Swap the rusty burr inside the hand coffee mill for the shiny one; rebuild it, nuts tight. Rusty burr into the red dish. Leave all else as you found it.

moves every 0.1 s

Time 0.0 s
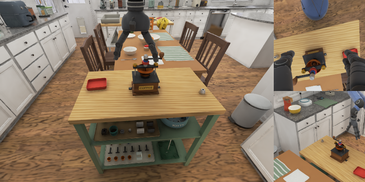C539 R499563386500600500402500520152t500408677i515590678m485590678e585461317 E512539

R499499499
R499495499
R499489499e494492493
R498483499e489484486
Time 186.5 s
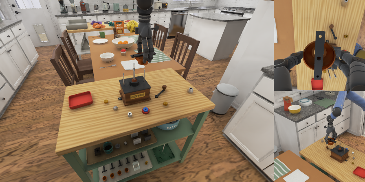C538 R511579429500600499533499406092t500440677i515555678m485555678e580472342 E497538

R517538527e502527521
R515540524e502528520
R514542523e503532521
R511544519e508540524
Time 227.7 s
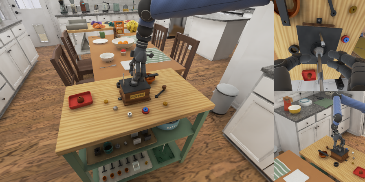C538 R496601405477596485534494406046t500465659i515533660m485533661e603497352 E497538

hold
hold
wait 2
Rt500498503i500502503m500503503
Rt500487512i500514511m500515512
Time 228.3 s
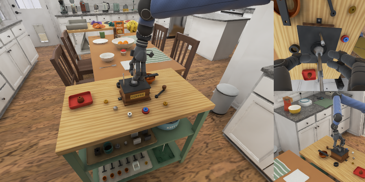C538 R496600405477596485534493406047t500464659i515534661m485534660e603497352 E497538

Rt500467519i500535518m500535519
Rt500458515i500543515m500542515
Rt500463506i500536506m500535506
Rt500479500i500519501
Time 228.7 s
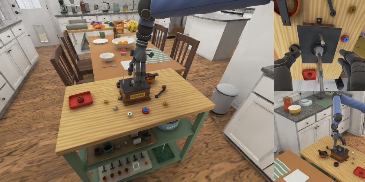C538 R496600405477596485534493406135t500421679i515579679m485578680e603497352 E497538

Rt500487498i500512499m500512499
Ri500506499m500507499
hold
hold
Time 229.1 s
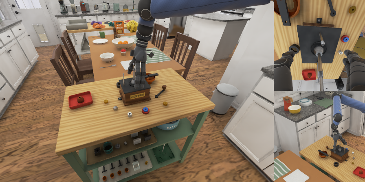C538 R496600405477596485534493406152t500408677i515590678m485590678e603497352 E497538

R498492500500498499500t500509500i500492500m500492500
R497483501500496499500t500512500i500488500m500488500
R495468503501494499500t500511500i500489500m500489500
R493457504502491499500t500508499i500490499m500490499
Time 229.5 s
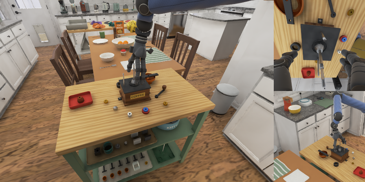C538 R495594406479597484539493408137t500420677i515579679m485579679e599492350 E497538

R491449507502487498500t500507499i500489499m500490499
R489449509502484497500t500506500i500489500m500489500e455461487
R486452511502480497500t500506500i500488500m500488500e445459485
R484458514503476497500t500507500i500488500m500488500
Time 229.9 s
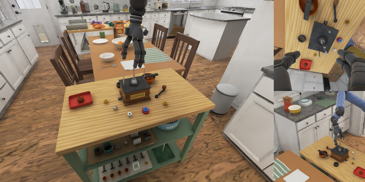C538 R491573410486597483559495420115t500428677i515565678m485566678e582476345 E497538

R483472515504473497500t500508500i500488500m500488500
R482488516505471497500t500508500i500488500m500488500
R481508518506468498500t500509500i500488500m500488500
R480524519506466499500t500509500i500495500m500495500
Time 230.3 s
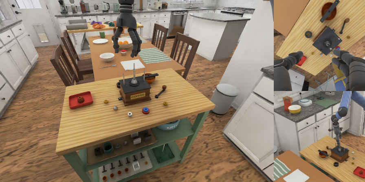C538 R484567418496599485587496452090t500438677i515550678m485551678e558467340 E497538

R481537517506467499500t500509500i500495500m500495500
R482545516507470500500t500509500e482523518
R484550513506474501500t500510500e494530524
R487551512505477501500t500505500i500494500m500493500e501536527
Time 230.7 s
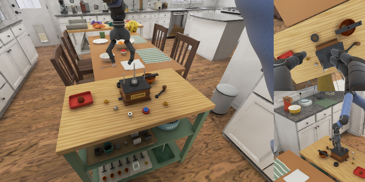C538 R477585426502600493600498494075t500449677i515546678m485547678e548474346 E497538

R488551510504480502500i500499500m500499500
R489551509504482502500t500507499i500495499m500495499
R490549508504484502500t500502500i500502500m500502500e502535522
R491547506503486502500e504537523
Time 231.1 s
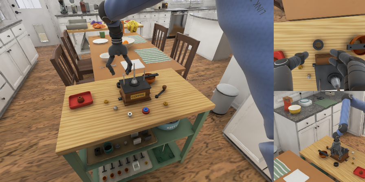C538 R472607430501600498597499522065t500455676i515542678m485543678e548487355 E497538

R494539504502490501500e502529517
R496527502502494501500e499519510
R497515499
R499507499
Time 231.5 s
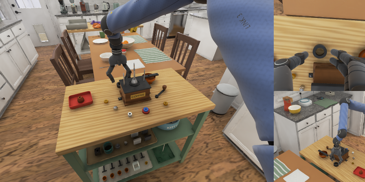C538 R471620432500600500595500533069t500454677i515545678m485545678e548495359 E497538

hold
hold
hold
hold
R500504499
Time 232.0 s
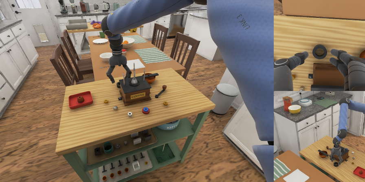C538 R471621432500600500595500532069t500454677i515545678m485545678e548496359 E497538

R500510499
R499515499
R499515499
R499511499
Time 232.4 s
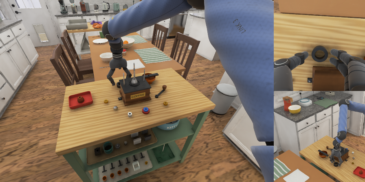C538 R471627432500600500595500532069t500453677i515545678m485545678e548499361 E497538

R500505499
hold
hold
hold
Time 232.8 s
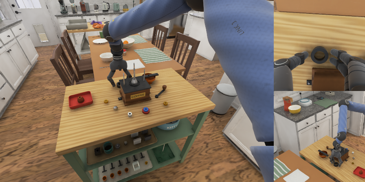C538 R471628432500600500595500532069t500453677i515545678m485545678e548500361 E497538

R499499499t500508500i500492500m500492500
Rt500512500i500488500m500488500
Rt500512500i500488500m500488500
Rt500502500i500498500m500498500
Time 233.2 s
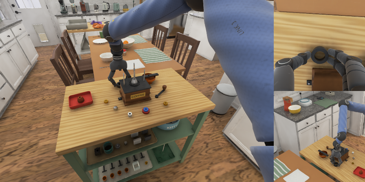C538 R471628432500600500595500532049t500463676i515535678m485536678e548500362 E497538

Rt500505498i500497499m500496499
Rt500511497i500493498m500492498
Rt500515496i500490497m500489497
Ri500490498
R499494499t500515497i500489498m500488498
R499487499
R500474498i500489498
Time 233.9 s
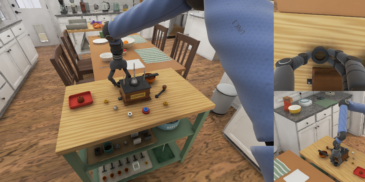C538 R471627432500600500595500532047t500465676i515535678m485535678e548499361 E497538

R501460497500502500500t500514496
R502449496500505500500
R503445495500508500500
R505446492500512499500
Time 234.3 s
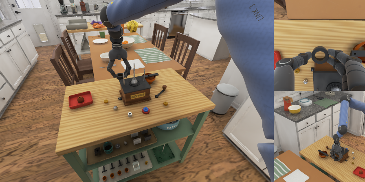C538 R472607431499600500597501526047t500465676i515535678m485535678e551489355 E497538

R508447490500516499500
R511447487499521500500
R515449484499527500500
R518452479499533499500
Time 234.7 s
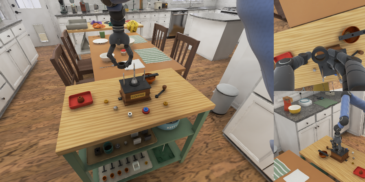C538 R477585426499600500600501495047t500465676i515535678m485535678e558479349 E497538

R521456476500539499500
R524462474500544499500
R526469472499547500500e534493492
R525478472499546500500e531490488
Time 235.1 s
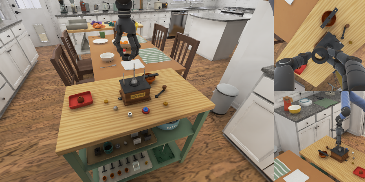C538 R486570417500600501583501444047t500465676i515535678m485535678e573473344 E497538

R523488474499543499500e522480480
R519496478499535499500e513477477
R512502485499523499500e508486486
R506506492499512500500e505498497
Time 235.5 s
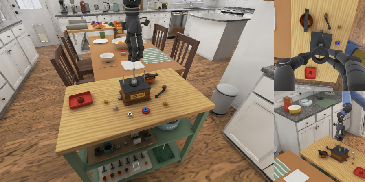C538 R495567407500600501540501408047t500465676i515535678m485535678e581465336 E497538

R501506497499505500500
R500504498
hold
hold
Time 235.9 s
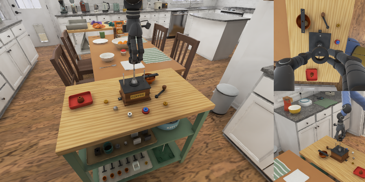C538 R496570406500600500533500406047t500465676i515535678m485535678e582466336 E497538

hold
hold
R499501500
R499503500
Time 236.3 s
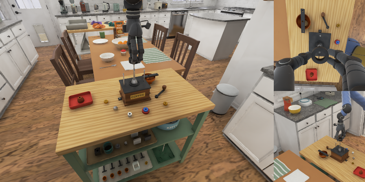C538 R496569406500600500533500406047t500465676i515535678m485535678e582466336 E497538

R499505499
R499506499
R499506499
R499505499
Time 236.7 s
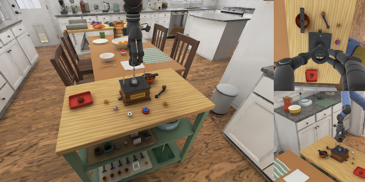C538 R496573406500600500533500406047t500465676i515535678m485535678e582468338 E497538

R499506498
R499508498m500487496
R499513499
R499518499
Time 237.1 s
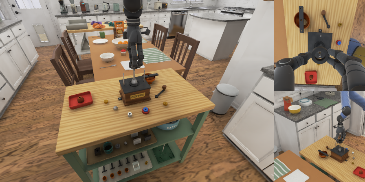C538 R496577406500600500533500406047t500465676i515534678m485535678e583470340 E497538

R499520499
R499520499
R499519499
R499519498e500511508
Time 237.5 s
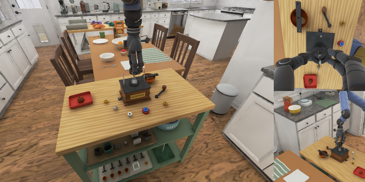C538 R496587406500600500533500406047t500465676i515534678m485535678e584475343 E497538

R499519498e500510508
R499520498e500512509
R499520499e501513510
R499520499e501513509
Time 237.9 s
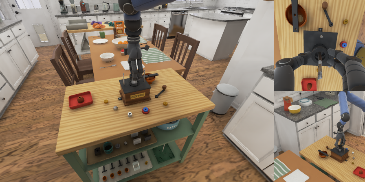C538 R496596406500600500533500406047t500465676i515534678m485535678e584479346 E497538

R499518499
R499516499
R499510499
R499505499
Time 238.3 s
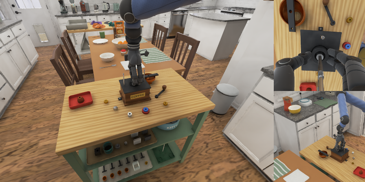C538 R496604406500600500533500406047t500465676i515534678m485535678e584483349 E497538

hold
hold
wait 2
Rt500507498i500494499m500494499
Rt500501500i500499500m500499500
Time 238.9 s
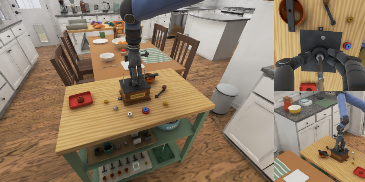C538 R496604406500600500533500406048t500464676i515534678m485535678e585483349 E497538

R499497498t500499500i500502500m500502500
R499495498t500498500i500503500m500503500
R499491499t500497500i500504500m500504500
R499486499t500492500i500507500m500507500
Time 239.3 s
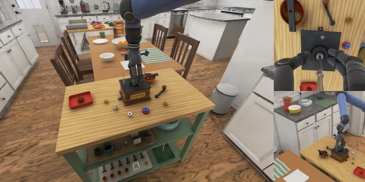C538 R496602406500600500533500406055t500461677i515538678m485539678e585482349 E497538

R499476500t500484500i500515500m500515500
R500465500t500478500i500521500m500522500
R501455501t500475500i500525500m500526500e496479485
R502451503m500517500e494476483
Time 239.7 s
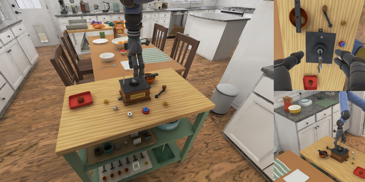C538 R496586407500600500533500406105t500435677i515562679m485564678e585476344 E497538

R504450508
R507453513m500503500
R510466518i500502500
R514480522
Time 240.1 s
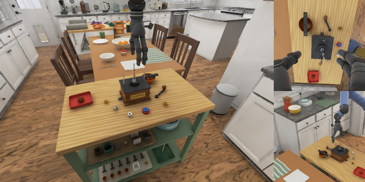C538 R500570413500600500533500406116t500430677i515569678m485569678e582468338 E497538

R518497528
R520511531
R520524532e497517515
R519531530e498520517
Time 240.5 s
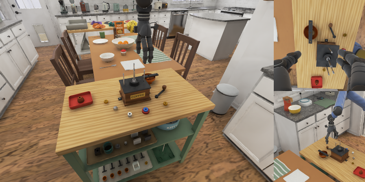C538 R509576427500600499533499406117t500430677i515569678m485569678e580471341 E497538

R517536528e500524519
R516538526e502527520
R515541524e502529520
R514543522e503531520
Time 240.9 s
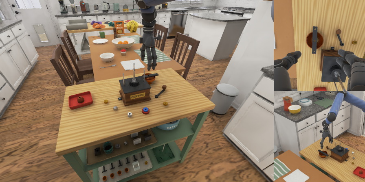C538 R516594438500600499533499406117t500430677i515569678m485569678e581481349 E497538

R512543519e508539523
R510541516e508539522
R508534511
R504524506
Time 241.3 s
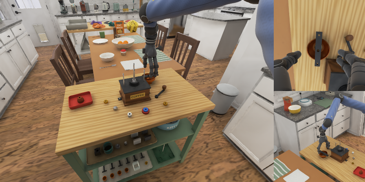C538 R521610445500600499533499406117t500430677i515569678m485569678e583495356 E497538

R501513501
R499506499
R499501499
hold
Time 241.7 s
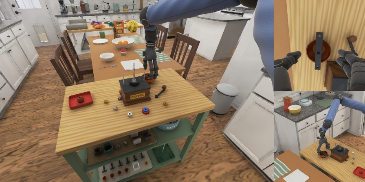C538 R521614445500600500533500406117t500430677i515569678m485569678e584498358 E497538

hold
hold
R498503499
R498508499
R499514499
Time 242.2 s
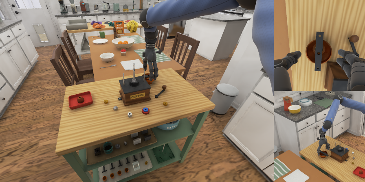C538 R521616445500600500533500406117t500430677i515569678m485569678e584499358 E497538

R499517499
R499517499
R499513499e503516506
R499507499e505517506
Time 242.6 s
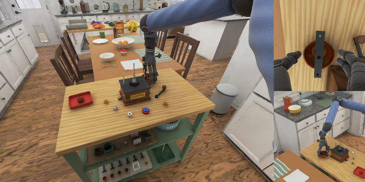C538 R521623445500600500533500406117t500430677i515569678m485569678e585503360 E497538

R500503499e504514505
R500500499e501509504
hold
hold
hold
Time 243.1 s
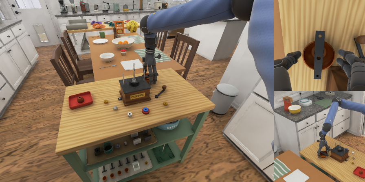C538 R521624445500600500533500406117t500430677i515569678m485569678e586506361 E497538

Rt500509500i500493500m500493500
Rt500513500i500489500m500489500
Ri500489500m500489500
Rt500503500i500490500m500490500
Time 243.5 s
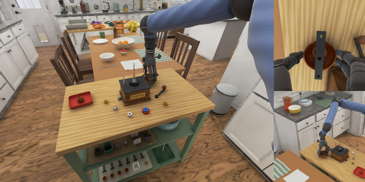C538 R521624445500600500533500406096t500441677i515559678m485559678e586506361 E497538

Rt500495500i500501500m500501500
Rt500502500i500498500m500498500
Rt500509500i500494500m500494500
Rt500517499i500487499m500487499
Rt500515499i500486499m500486499
Rt500515499
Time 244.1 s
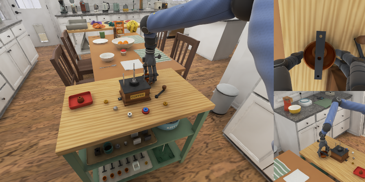C538 R521624445500600500533500406092t500441677i515556678m485556678e586506361 E497538

R499496499
R499491499
R498482498
R498471497
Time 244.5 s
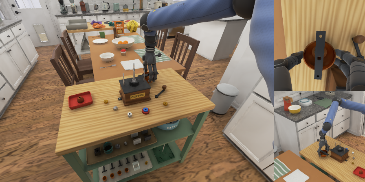C538 R521620445500600500533500406092t500441677i515556678m485556678e586505360 E497538

R497460496
R495453493
R492449489
R490449485e493474487
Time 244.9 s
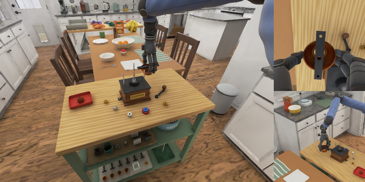C538 R518600442500600500533500406092t500441677i515556678m485556678e586495356 E497538

R489450482e493474486
R487452478e490469483
R484455475e488465480
R482457472e490469481
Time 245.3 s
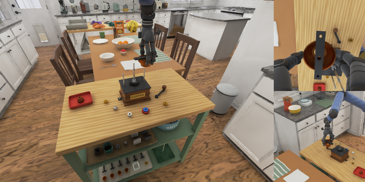C538 R513581432500600500533500406092t500441677i515556678m485556678e583481348 E497538

R480460469e493475482
R479463467e490471478
R478467465e491472478
R477470463e495479482
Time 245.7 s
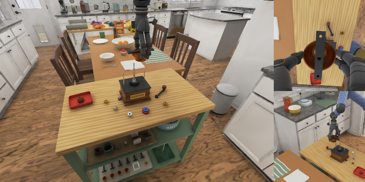C538 R504567418500600501533500406092t500441677i515556678m485556678e581468338 E497538

R478477464e498487488
R481486468e499492493
R484494476e500497497
R489502484
